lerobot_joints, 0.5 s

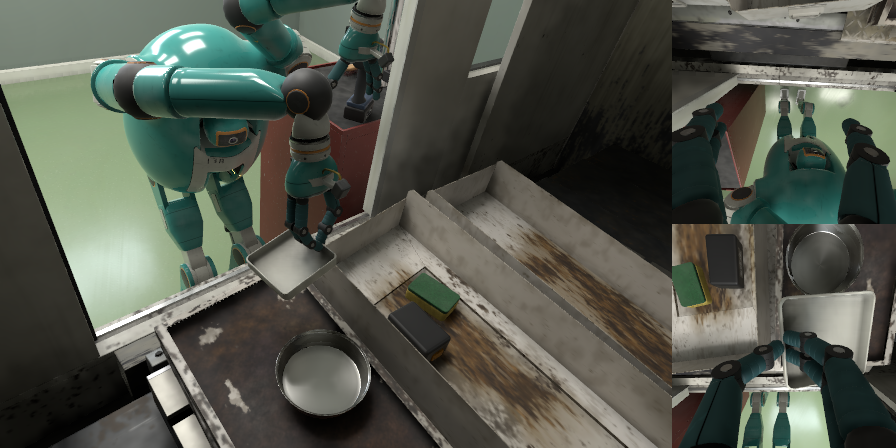R joints 132 41 -86 45 -78 91 -59, 688 -134 1080, 23 1 -97, 3 -100 -1, 0, tips 0 -8 144, 12 7 146, -12 7 146. L joints 169 -15 122 80 57 115 -120, 454 115 1181, -11 0 -99, 0 -100 0, 126, tips 0 75 145, 12 -74 147, -12 -74 147. Torso joints 404. Camera 1091 -496 1567, -54 54 -64, 63 77 12
{"right_j1.pos": 132.2, "right_j2.pos": 41.4, "right_j3.pos": -85.8, "right_j4.pos": 45.3, "right_j5.pos": -78.3, "right_j6.pos": 91.1, "right_j7.pos": -58.8, "right_grip.pos": 0, "right_thumb_x.pos": 0.0, "right_thumb_y.pos": -7.8, "right_thumb_z.pos": 144.4, "right_index_x.pos": 11.5, "right_index_y.pos": 6.5, "right_index_z.pos": 146.1, "right_middle_x.pos": -11.5, "right_middle_y.pos": 6.5, "right_middle_z.pos": 146.2, "left_j1.pos": 169.2, "left_j2.pos": -14.7, "left_j3.pos": 122.1, "left_j4.pos": 79.9, "left_j5.pos": 56.6, "left_j6.pos": 114.9, "left_j7.pos": -119.6, "left_grip.pos": 100, "left_thumb_x.pos": 0.0, "left_thumb_y.pos": 75.1, "left_thumb_z.pos": 145.4, "left_index_x.pos": 11.5, "left_index_y.pos": -74.1, "left_index_z.pos": 146.5, "left_middle_x.pos": -11.5, "left_middle_y.pos": -74.1, "left_middle_z.pos": 146.5, "t1.pos": 404.1}

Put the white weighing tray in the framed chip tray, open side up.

{"right_j1.pos": 135.4, "right_j2.pos": 28.7, "right_j3.pos": -88.5, "right_j4.pos": 42.8, "right_j5.pos": -79.9, "right_j6.pos": 83.4, "right_j7.pos": -49.6, "right_grip.pos": 0, "right_thumb_x.pos": 0.0, "right_thumb_y.pos": 8.9, "right_thumb_z.pos": 135.7, "right_index_x.pos": 11.5, "right_index_y.pos": -7.2, "right_index_z.pos": 139.3, "right_middle_x.pos": -11.5, "right_middle_y.pos": -7.4, "right_middle_z.pos": 139.2, "left_j1.pos": 169.4, "left_j2.pos": -14.6, "left_j3.pos": 122.0, "left_j4.pos": 79.8, "left_j5.pos": 56.5, "left_j6.pos": 115.0, "left_j7.pos": -119.6, "left_grip.pos": 100, "left_thumb_x.pos": 0.0, "left_thumb_y.pos": 75.2, "left_thumb_z.pos": 145.4, "left_index_x.pos": 11.5, "left_index_y.pos": -74.1, "left_index_z.pos": 146.5, "left_middle_x.pos": -11.5, "left_middle_y.pos": -74.1, "left_middle_z.pos": 146.5, "t1.pos": 403.2}
